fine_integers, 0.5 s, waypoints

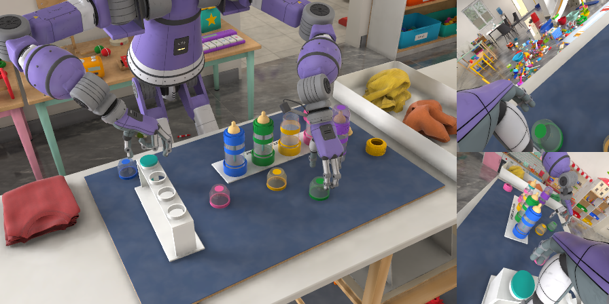R 435 -273 152, 0 0 -100, 36 93 0, 75, tips 15 2 124, 24 92 126, 7 92 126, -10 40 66. L 667 114 81, -2 0 -100, -98 17 2, 80, tips 15 1 124, 24 -94 125, 7 -94 125, -10 -40 66. Base. Camera 1401 -518 841, -73 36 -58, 47 88 -4
43457,-27290,15238,5686,30862,-17,7532,1462,183,12429,2358,9220,12565,670,9209,12575,-974,4017,6592,66686,11367,8056,20114,-23959,-155,8031,1457,96,12441,2382,-9428,12510,677,-9443,12507,-978,-4012,6603,0,0,0

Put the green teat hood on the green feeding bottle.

43427,-27266,15252,5689,30860,-13,7559,1405,151,12427,2356,9238,12563,668,9228,12576,-973,4017,6602,66728,11556,6266,20254,-24037,32,6016,1457,-1104,12441,2380,-8088,12510,678,-8234,12507,-980,-4012,6538,-1,6,-1
